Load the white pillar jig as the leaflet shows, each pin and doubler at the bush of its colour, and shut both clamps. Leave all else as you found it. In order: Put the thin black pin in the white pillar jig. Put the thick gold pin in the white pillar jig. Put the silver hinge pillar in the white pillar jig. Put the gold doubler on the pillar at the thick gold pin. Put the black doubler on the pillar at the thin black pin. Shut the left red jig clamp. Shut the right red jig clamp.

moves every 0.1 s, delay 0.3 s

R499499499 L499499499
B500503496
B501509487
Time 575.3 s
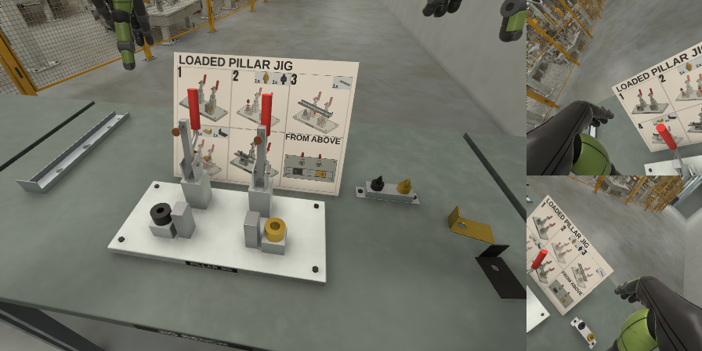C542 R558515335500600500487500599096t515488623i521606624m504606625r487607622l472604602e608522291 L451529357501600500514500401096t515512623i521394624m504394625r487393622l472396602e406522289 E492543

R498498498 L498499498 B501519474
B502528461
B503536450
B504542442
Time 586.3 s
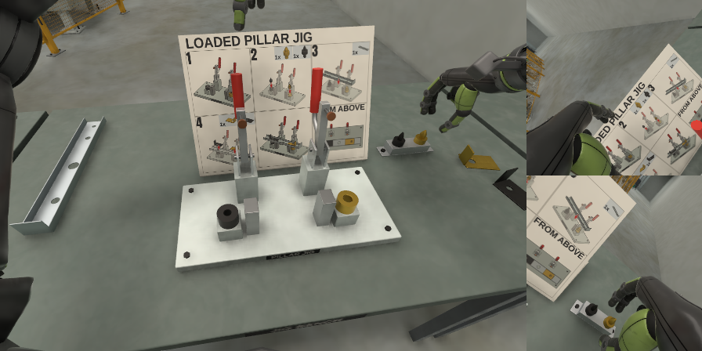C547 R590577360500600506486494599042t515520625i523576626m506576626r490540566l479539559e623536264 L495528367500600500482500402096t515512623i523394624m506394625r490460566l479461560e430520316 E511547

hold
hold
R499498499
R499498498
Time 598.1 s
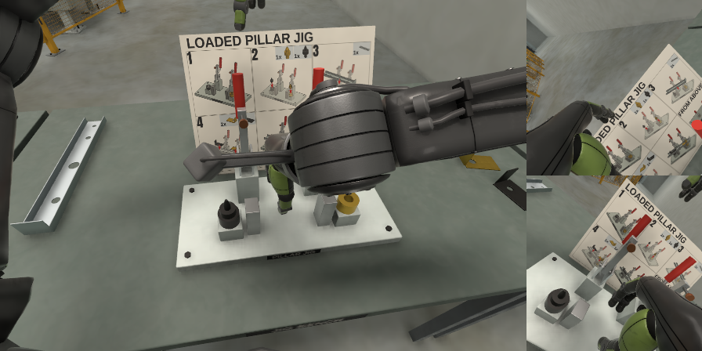C547 R513577316499600505486494599045t515517624i523577625m506577625r490540566l479539560e594523289 L495528367501600500482500402096t515512623i523394624m506394625r490460566l479461560e430520316 E511547

R555497524e541518463
R553497528e531518468
R552498531500500500500e523516473
R549499533e516513480
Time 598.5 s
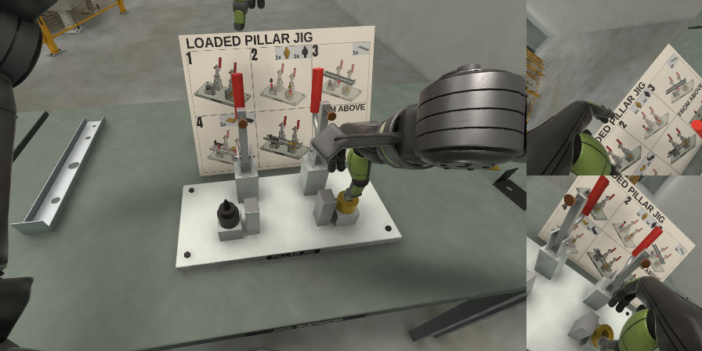C547 R539576324499600505486494599045t515517624i523577625m506577625r490540566l479539560e616531272 L495528367501600500482500402096t515512623i523394624m506394625r490460566l479461560e430520317 E511547

R546500534e510510487
R544502534501500500500e506508492
R542505534
R540507535
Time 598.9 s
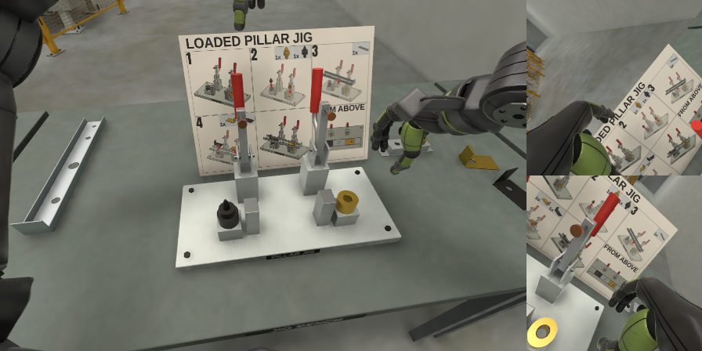C547 R561577339499600505486495599045t515517624i523577625m506577625r490540566l479539560e623536263 L495528367500600500482500402096t515512623i523394624m506394625r490460566l479461560e430520317 E511547

R537509535
R534510535
R533511535501500500500
R533512535
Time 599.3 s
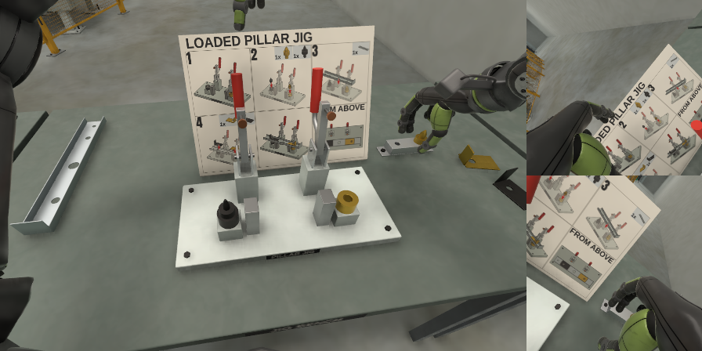C547 R580580355499600505486495599045t515517624i523577625m506577625r490540566l479539560e624540264 L495528367500600500482500402096t515512623i523394624m506394625r490460566l479461560e430520317 E511547

R532513535e487508521
R528512532e485505521
R522509526e485506520
R513504516
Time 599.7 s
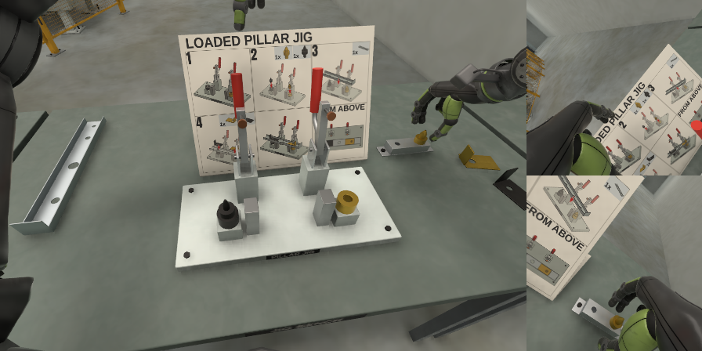C547 R595586371498600505486495599045t515517624i523577625m506577625r490540566l479539560e619544271 L495528367500600500482500402096t515512623i523394624m506394625r490460566l479461560e430520316 E511547

R504500506
hold
hold
hold
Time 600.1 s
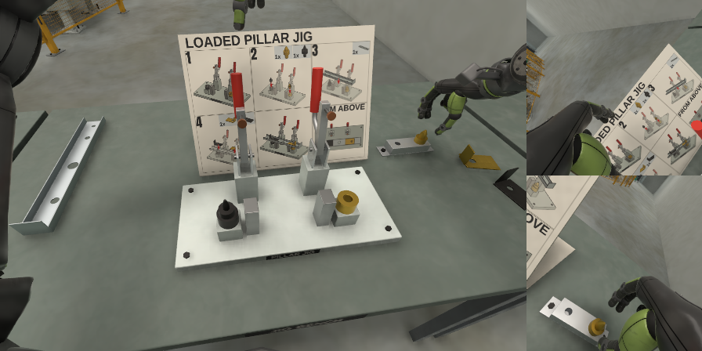C547 R602589378499600505486495599045t515517624i523577625m506577625r490540566l479539560e615546277 L494528367500600500482500402096t515512623i523394624m506394625r490460566l479461560e430520316 E511547

hold
hold
R497498499
hold
hold
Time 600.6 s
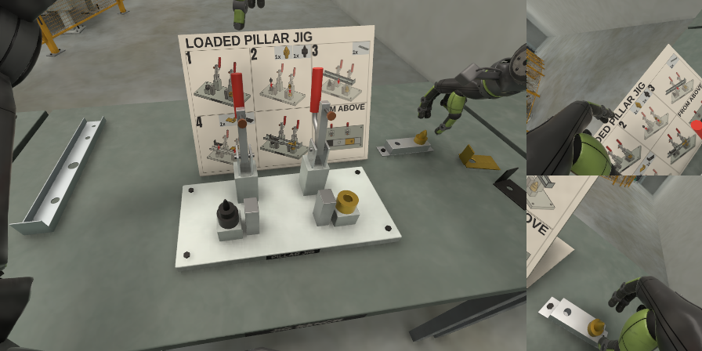C547 R602589378499600505486495599045t515517624i523577625m506577625r490540566l479539560e615546277 L495528367500600500482500402096t515512623i523394624m506394625r490460566l479461560e430520316 E511547

R499501499
R499509499
R499518499
R500520499
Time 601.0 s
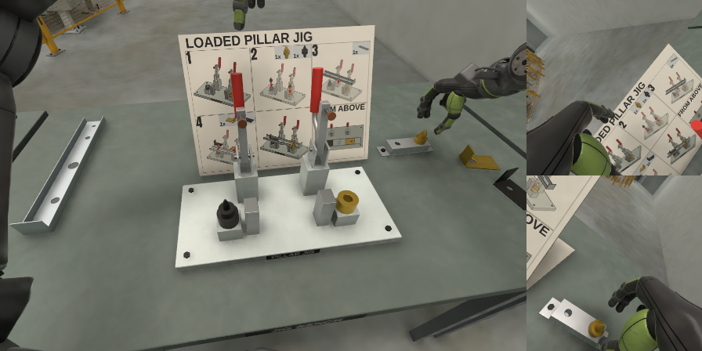C547 R601590378499600505486495599045t515517624i523577625m506577625r490540566l479539560e615546277 L495528367500600500482500402096t515512623i523394624m506394625r490460566l479461560e430520316 E511547

R500517500
R500514499
R499510499
R499506499
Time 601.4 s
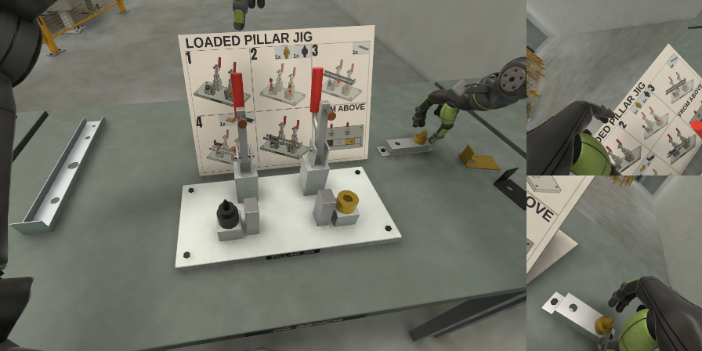C547 R602598378499600505486495599045t515517624i523577625m506577625r490540566l479539560e615550277 L495528367500600500482500402096t515512623i523394624m506394625r490460566l479461560e430520316 E511547

hold
hold
Rt500506500i500494500m500494500
R499499499t500512500i500488500m500488500
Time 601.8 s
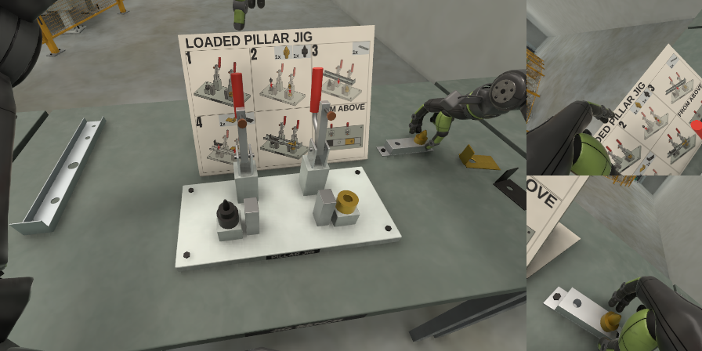C547 R602602379499600505486495599045t515517624i523577625m506577625r490540566l479539560e615552277 L495528367500600500482500402096t515512623i523394624m506394625r490460566l479461560e430520316 E511547

Ri500488500m500488500
Rt500510500i500489500m500488500
Rt500508500i500494500m500500499
Rt500502499i500498499m500498498
Rt501508497i499496498m500495497r500500498l500500498
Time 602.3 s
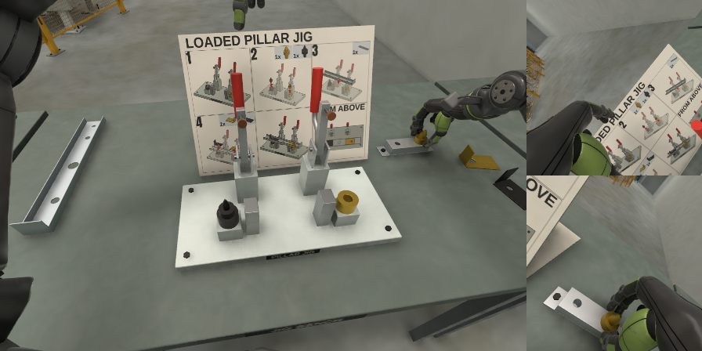C547 R602602379499600505486495599024t515527624i523566626m506566626r490540566l479539560e615552277 L495528367500600500482500402096t515512623i523394624m506394625r490460566l479461560e430520316 E511547

Rt501512496i499493497m500491497r500500497
Rt501510497i499495498m500493498l501500497
Rr500500497
Rr500500497l501501497
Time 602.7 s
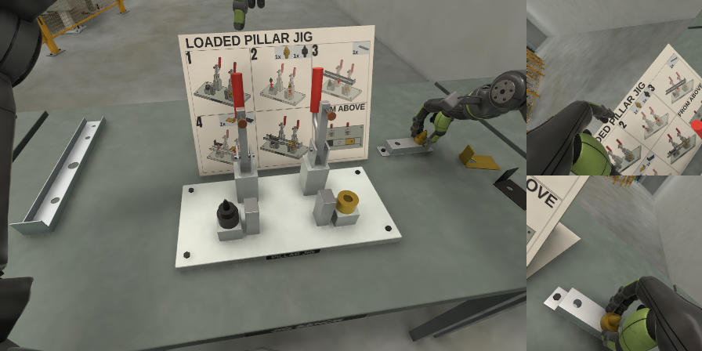C547 R602602379499600505486495599021t515528624i524564625m506566625r490540565l479539559e615552277 L495528367500600500482500402096t515512623i523394624m506394625r490460566l479461560e430520316 E511547

Ri499495499
Rr500500497l500500498
Rl500500498
Rt501510497i499494498r500501497l500500498
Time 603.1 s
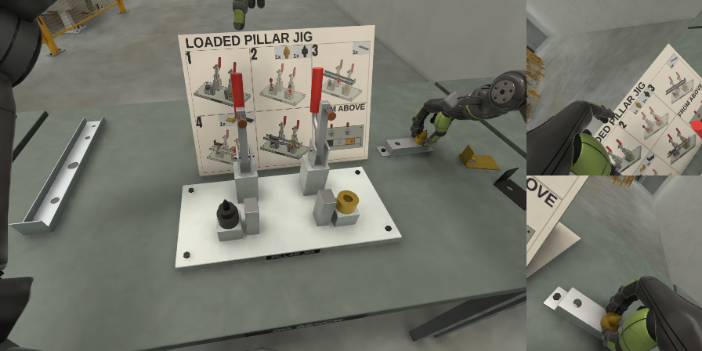C547 R602602379499600505486495599021t515529624i524564625m506565625r490540561l479540555e615552277 L495528367500600500482500402096t515512623i523394624m506394625r490460566l479461560e430520316 E511547

R499498498l500501498
Rt501511497r500501498
R500498498t501512497m500492497r500501498l500501499
Rt501513496i499493498l500501499
Rt501514496i499492498m500491497r500501499
Rr499502499
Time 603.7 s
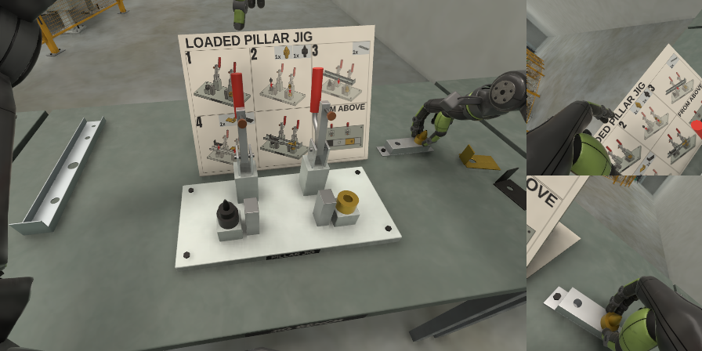C547 R602602378499600505486495599021t515529624i524564625m506565625r490541557l479541552e615552277 L495528367500600500482500402096t515512623i523394624m506394625r490460566l479461560e430520316 E511547

R499497498
R499496498
R499492498
R499485498
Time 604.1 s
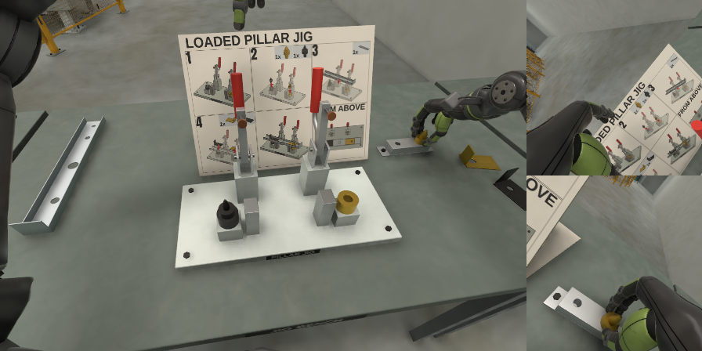C547 R602602378499600505486495599020t515529624i524564625m506565625r490543556l478542551e615552277 L495528367500600500482500402096t515512623i523394624m506394625r490460566l479461560e430520316 E511547

R497478497
R493473494
R481476484e506484491
R465483472500499500500e512487482
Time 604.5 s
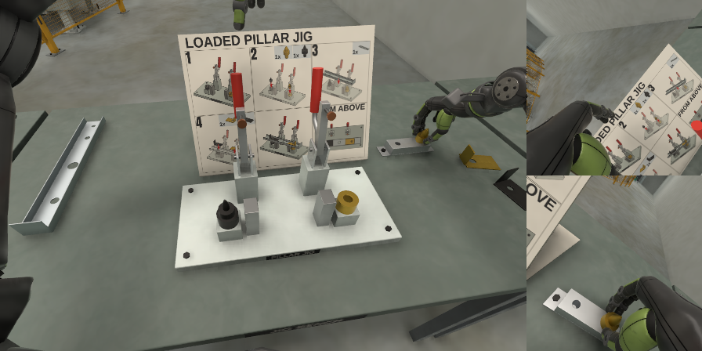C547 R601598378499600505486495599020t515529624i524564625m506565625r490543556l478542551e616550276 L494528367500600500482500402096t515512623i523394624m506394625r490460566l479461560e429520316 E511547

R457489463500497499500e513492481
R455490461500496499500e510492484
R454489460499496500500e507491487
R454487460499496501500
